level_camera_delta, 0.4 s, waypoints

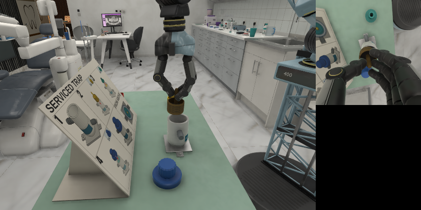R 54 223 551, 5 100 -1, 98 -5 -21, 9, tips 0 -16 175, 30 11 177, 0 17 178, -30 11 177. Camera 1245, 0 45 89, 100 1 0

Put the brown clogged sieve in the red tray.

R470450530500500500491t500501499i500501501m500497499r500501501
